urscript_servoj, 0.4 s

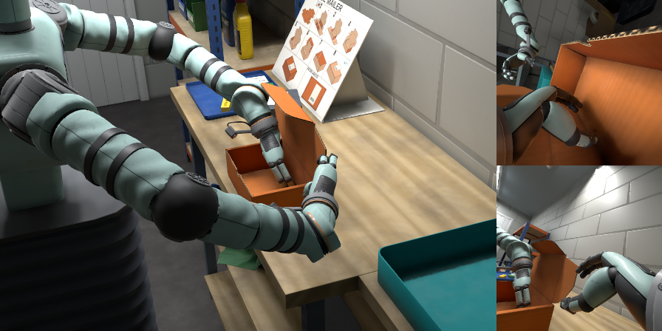R joints 50 67 -78 83 19 56 53, 502 -209 1006, 12 87 -47, 63 30 72, 50, tips 13 8 104, 17 71 105, 4 70 105. L joints 66 33 -79 80 -105 37 120, 509 -5 887, 37 -5 -93, 12 99 0, 50, tips 13 -8 104, 17 -71 105, 4 -71 106. Torso joints 327. Base. Camera 106 -1246 1659, 22 85 -49, 96 -29 -7
servoj([0.8671, 1.1715, -1.3653, 1.4470, 0.3386, 0.9833, 0.9319]) # right
rq_move(98) # right
set_thumb([0.013, 0.008, 0.104]) # right
set_index([0.017, 0.071, 0.105]) # right
set_middle([0.004, 0.070, 0.105]) # right
servoj([1.1518, 0.5798, -1.3857, 1.4001, -1.8354, 0.6399, 2.0975]) # left
rq_move(96) # left
set_thumb([0.013, -0.008, 0.104]) # left
set_index([0.017, -0.071, 0.105]) # left
set_middle([0.004, -0.071, 0.106]) # left
set_torso([0.327])
set_base([0.000, 0.000, 0.0000])

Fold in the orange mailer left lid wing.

servoj([0.9448, 1.2228, -1.4582, 1.5499, 0.5880, 0.6562, 1.3005]) # right
set_index([0.018, 0.071, 0.105]) # right
servoj([1.1093, 0.7505, -1.4105, 1.7094, -2.0755, 0.6556, 2.5027]) # left
set_base([0.000, 0.000, 0.0003])
